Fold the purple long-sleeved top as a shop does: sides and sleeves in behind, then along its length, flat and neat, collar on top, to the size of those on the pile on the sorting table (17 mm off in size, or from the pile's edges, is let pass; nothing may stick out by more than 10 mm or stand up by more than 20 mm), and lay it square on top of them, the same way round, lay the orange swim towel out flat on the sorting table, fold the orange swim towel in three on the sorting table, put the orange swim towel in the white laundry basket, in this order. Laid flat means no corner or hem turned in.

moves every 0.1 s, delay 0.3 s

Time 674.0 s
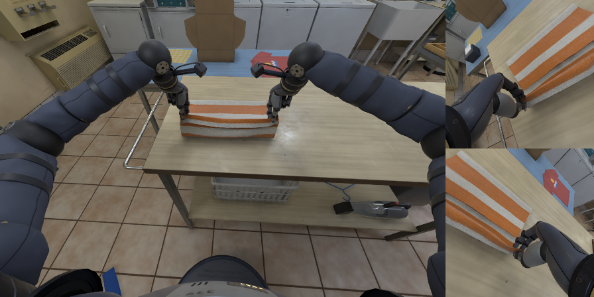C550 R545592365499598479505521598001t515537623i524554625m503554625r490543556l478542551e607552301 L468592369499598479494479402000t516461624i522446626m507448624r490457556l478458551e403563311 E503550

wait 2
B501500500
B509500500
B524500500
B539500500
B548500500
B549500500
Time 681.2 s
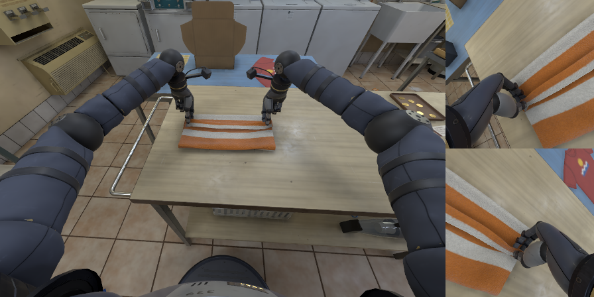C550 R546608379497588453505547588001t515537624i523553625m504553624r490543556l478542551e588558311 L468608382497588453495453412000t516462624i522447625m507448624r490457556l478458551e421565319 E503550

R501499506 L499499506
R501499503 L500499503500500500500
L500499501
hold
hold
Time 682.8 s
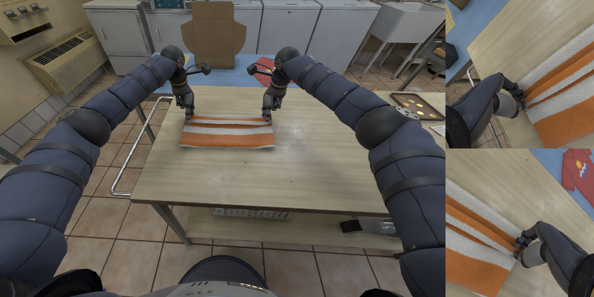C550 R547607383497588453505547588002t515536624i523554625m505553624r490543556l478542551e584557313 L467607387497588453495453412000t516462624i524447625m507448624r490457556l478458551e425563320 E503550

R499498496503500500500t500486500i500511500m500510500r500500504l500499503 L500497495504500500500t500514500i500486499m500486500r500500502l500500504
R499499495503500500500t500496500 L500498495504500500500t500504500i500493499r500500502l500500502
R500499495504500500500e512498495 L500499495504500500500r500500502
R500498495504500500500 L500499495504500499500r500500502
R500498496504500500500 L500499495503500499500r500500502
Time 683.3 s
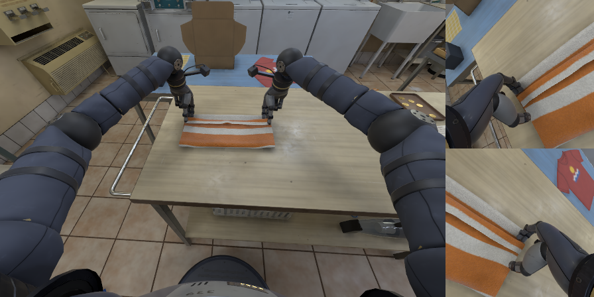C550 R547606381497591459505541591056t515511624i524582626m506583625r490540565l479539559e590557311 L467606384498591459495459409055t515489625i524419626m506419626r490459563l479461559e420565319 E503550

R499499496504500500500 L500499495503500500500
R500500495503500500500 L500499495504500500500r500501501
R500499495503500500500 L499499495504500500500
R500499495504500500500 L499499495504500500500e491500496
R500499495504500500500 L500499495503500499500e491499496
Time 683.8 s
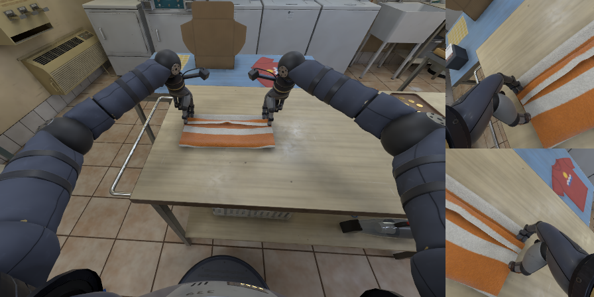C550 R546606379498594466505534594056t515511625i524582626m506582625r490540566l479539559e595557308 L467606382498594466495465406056t515489625i524418625m506417626r490459566l478461560e415566316 E503550

R500500495504500500500 L500499495503500499500
R500500496503500500500 L500500496503500500500
R499500497502500499500 L500500497503500500500
L500500498
R500499499501500500500
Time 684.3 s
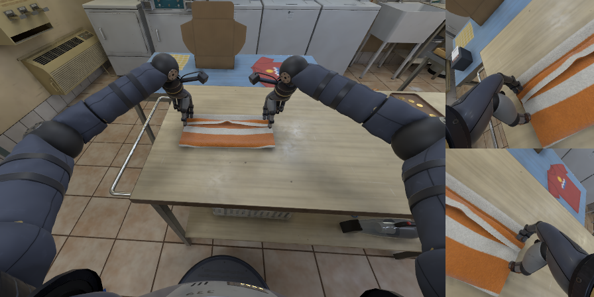C550 R547605377498596472505528596056t515511625i524582626m506582625r490540566l479539559e600558306 L467605380499596471494471404056t515489625i524418625m506417626r490460566l479461560e410567314 E503550

hold
hold
hold
hold
R500499504502500500500 L500498503503500500500
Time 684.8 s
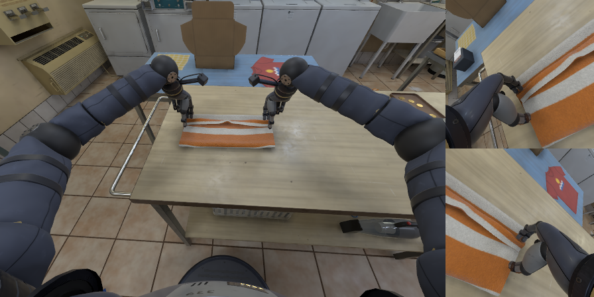C550 R546605376498597475505525597056t515511625i524582626m506582625r490540566l479539559e601558305 L467605379499597474494474404056t515489625i524418625m506417626r490460566l479461560e408567313 E503550

R500497507505500500500 L500496506506500500500
R498495506508500499500 L499494505509500500500
R496493503511500499500 L498493503511500500500
R493492501512500499500 L496493501512500500500
R491493500511500500500 L496493500511500499500
R492495499509500500500 L496494500509500499500
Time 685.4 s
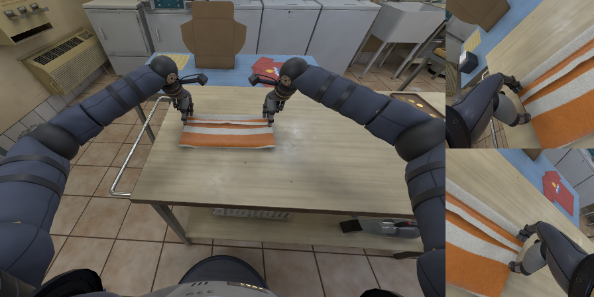C550 R546604378499598481506519598056t515512625i524582626m506582625r490540566l479539559e601558305 L467604381499598481494481402056t515489625i524418625m506417626r490460566l479461560e407567312 E503550

R495496500506500500500 L497496500506500500500
R498498500503500500500 L499498500503500500500
R499499500
hold
hold
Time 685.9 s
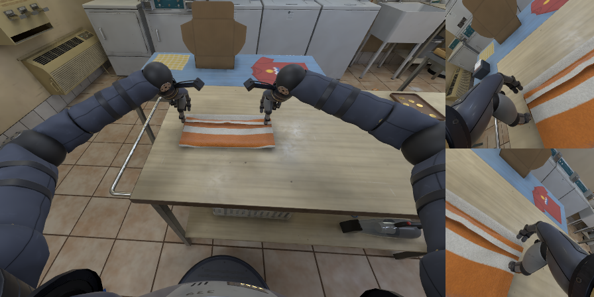C550 R543601380500600499506501600056t515512625i524582626m506582625r490540566l479539559e604558303 L465601383500600499494499400056t515489625i524418625m506417626r490460566l479461560e401568309 E503550

R499500499503501499500 L502500499503500500500
R498501499507501499500 L506500498507500500500
R496502498511500499500e507502495 L510502497511500500500
R494502498513500499500 L512503497513500499500
R492503499514500499500 L513504498514500499500
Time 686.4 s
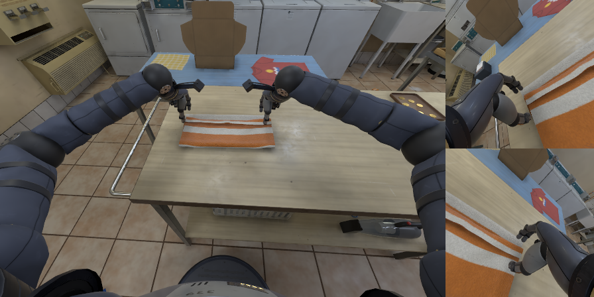C550 R542601380500600503506497600056t515512625i524582626m506582625r490540566l479539559e604559303 L466601383500600503494503400056t515489625i524418625m506417626r490460566l479461560e401569308 E503550

R491505499514500500500 L513505500514500499500
R490507500513500500500 L513508502513500499500
R490510502511500499500 L513510503510501499500e504509499
R491514505 L511513506506501500500
R494514508502500500500 L507514508
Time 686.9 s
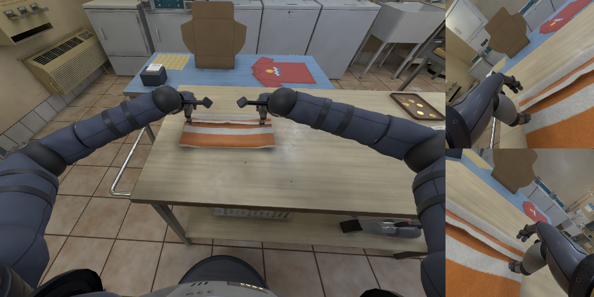C550 R538602380502596527506473596056t515512625i524582626m506582625r490540566l479539559e606562301 L472602383501596527494527404056t515489625i524418625m506417626r490460566l479461560e400574306 E503550

R497510506 L504510505
L502503502
hold
hold
R501501503 L500501502
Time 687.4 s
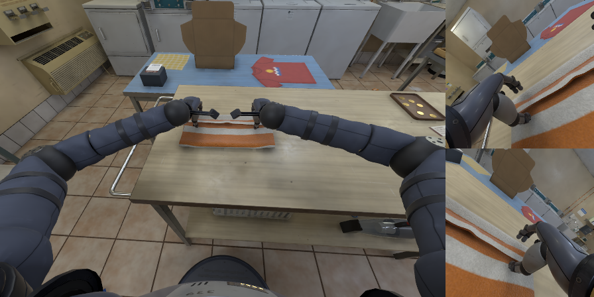C550 R535608383502594534506466594056t515511625i524582626m506582625r490540566l479539559e603567302 L476608386502594534494534406056t515489625i524418625m506417626r490460566l479461560e403578306 E503550

R501502505 L500502506500499499500
R500501507 L500501508
R500499508 L500500508
R501495508501499500500 L501497508
R500493507 L501495507t500500499
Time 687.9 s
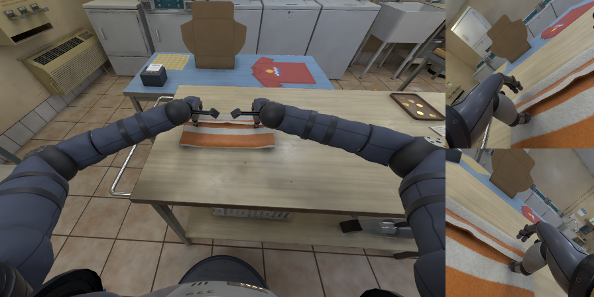C550 R535609384502594534506466594056t515512625i524582626m506582625r490540566l479539559e603567302 L476609387502594534495534406056t515489625i524418625m506417626r490460566l479461560e404578307 E503550

R501492506 L500492507
R500492506 L500492506
R500492507 L500492506
R500493508e496493504 L500493507t500500501
R501495509 L501494508
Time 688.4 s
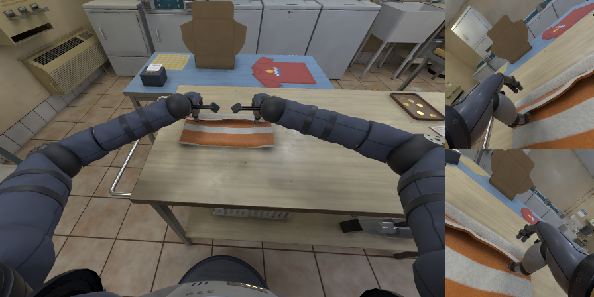C550 R536606388502594534505466594056t515511625i524582626m506582625r490540566l479539559e601566303 L477606391502594534495534406056t515489624i524418625m506417626r490460566l479461560e405577308 E503550

R501495509 L501495508
R501496509 L501496509
R500498509 L501497510
R500499510 L500498510
R500499510 L500499509
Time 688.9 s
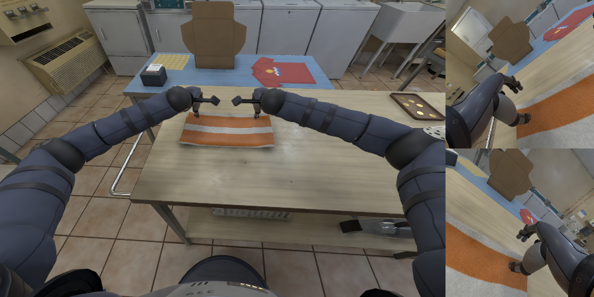C550 R536603393502594534505466594056t515511625i524582626m506582625r490540566l479539559e600564305 L477603395502594534495534406056t515489625i524418625m506417626r490460566l479461560e407576310 E503550

R501499508 L500499508
R500500505 L501499505
R500500502 L500500502
L500500501
hold
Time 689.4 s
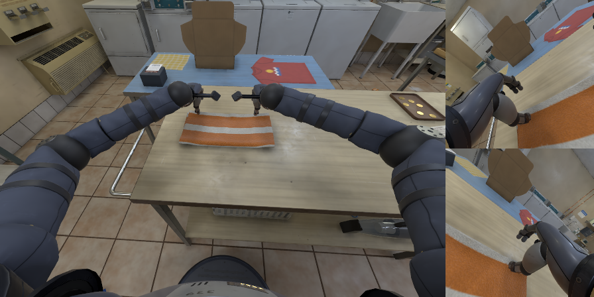C550 R536602397502594534505466594056t515511625i524582626m506582625r490540566l479539559e597564306 L477602400502594534495534406056t515489625i524418625m506417626r490460566l479461560e410575312 E503550

hold
R500488498 L500488498e497492501
R500476495499501500500 L499476495e495486502
R499469489 L498470488
R499471481498500500500 L498472481498500501500
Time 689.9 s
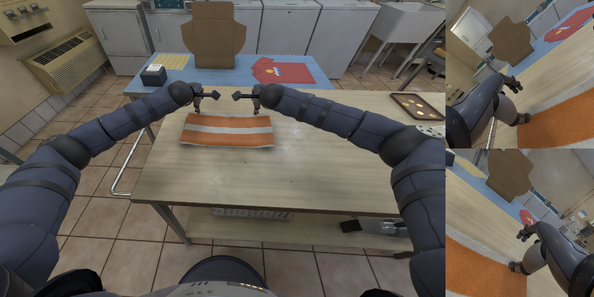C550 R536602398502594534505466594056t515511625i524582626m506582625r490540566l479539559e597564306 L477602401502594534495534406056t515489625i524418625m506417626r490460566l479461560e410575312 E503550

R502475470496500501500e515484493 L497475470497500501500
R506481460495500501500e520484489 L496480461495500501500
R507487453495500500500 L496486454495500500500
R505491450495500500500 L496490451495500500500e483494490
R503496451495500500500 L496497452495500500500e484495490
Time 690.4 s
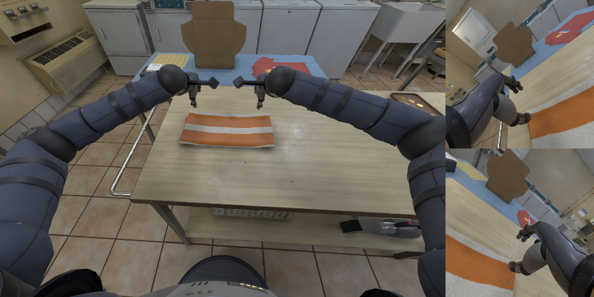C550 R536589389502595531506468595056t515511625i524582626m506582625r490540566l479539559e601557305 L476589392502595532495532406056t515489625i524418625m506417626r490460566l479461560e406568312 E503550

R501499453496500500500 L497500454496500500500
R500503454496500500500 L497503455496500501500
R498503456496500500500 L498503456496500501500
R498503464 L498503465497500500500
R498503475498500500500 L499503475498500500500
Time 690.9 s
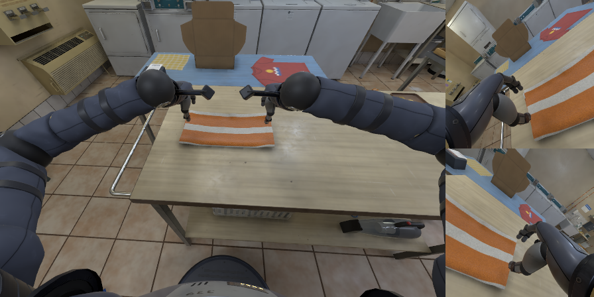C550 R538585362501597524506476597056t515511625i524582626m506582625r490540566l479539559e611553298 L474585365502597525495525403056t515489625i524418625m506417626r490460566l479461560e397566307 E503550

R499503487 L500503487498500500500
hold
hold
hold
hold
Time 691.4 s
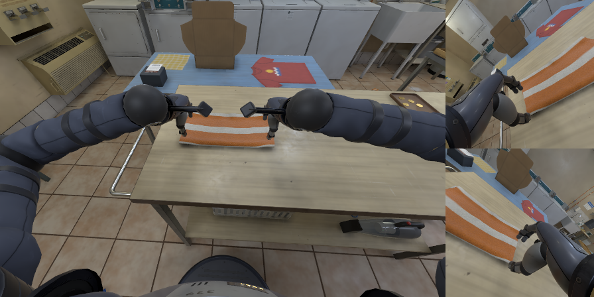C550 R537586348501598521506479598056t515511625i524582626m506582625r490540566l479539559e614554295 L473586351501598522495522403056t515489625i524418625m506417626r490460566l479461560e394567304 E503550

hold
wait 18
R499504502e498498501 L500504502
R499509505499500500500 L501509504
R498515507 L501515506499500500500
R498519508 L502519507
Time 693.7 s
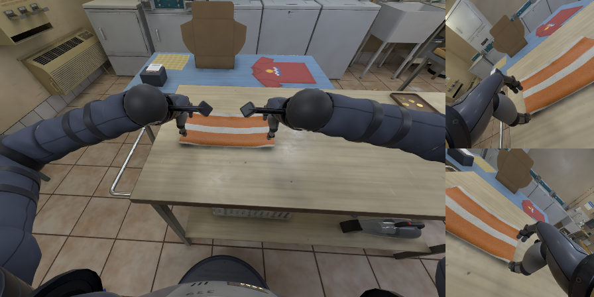C550 R537586348501598521506479598056t515511625i524582626m506582625r490540566l479539559e614554295 L473586351501598521494521402056t515489625i524418625m506417626r490460566l479461560e394567304 E503550

R499521508499500500500 L502520508499500500500
R499520508 L502520507499500500500
R499520507499500500500 L501520506499500500500e501506499
R499520506 L501521506499500500500e500505499
R500521505499500500500 L501520506
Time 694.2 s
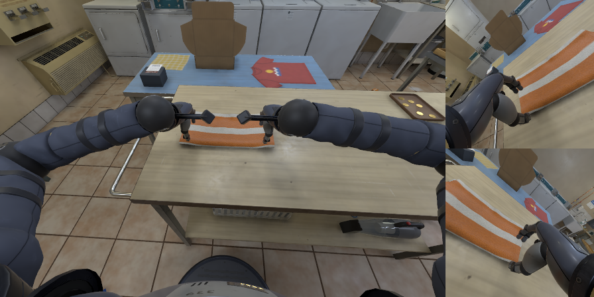C550 R537596352501598519506481598056t515511625i524582626m506582625r490540566l479539559e613558296 L474596355501598519494519402056t515489625i524418625m506417626r490460566l479461560e395571303 E503550

R500521505e499505500 L501520505499500500500
R501521504e500506499 L501521503
R501519504 L500520503
R501516503 L500517502
R500511502 L501511502
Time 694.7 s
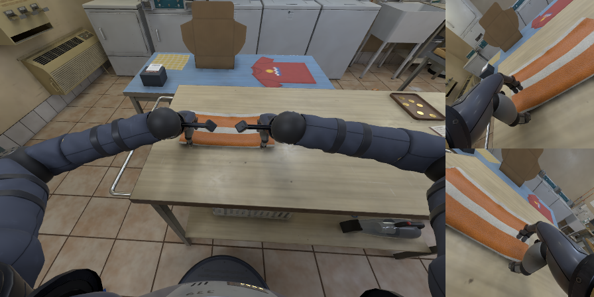C550 R536606355501598517506483598056t515511625i524582626m506582625r490540566l479539559e612563296 L475606358501598517494517402056t515489625i524418625m506417626r490460566l479461560e395574302 E503550

R500506500 L501506501
hold
hold
hold
R500501501499499500500t500505500i500496500m500496500 L500501501499500500500t500497500i500504500m500505500
